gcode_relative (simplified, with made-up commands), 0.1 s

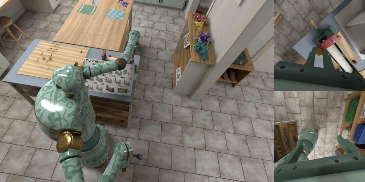R 341 -331 273, 0 0 -100, 0 -100 0, 110. L 498 573 206, 0 0 -100, -92 -39 0, 23. Base. Camera 320 -474 1219, 14 53 -84, 99 -12 9

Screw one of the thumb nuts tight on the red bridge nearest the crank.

T2 G91 G1 X0.0 Y0.0 Z0.0 A0.0 B0.0 C0.0 S34.1
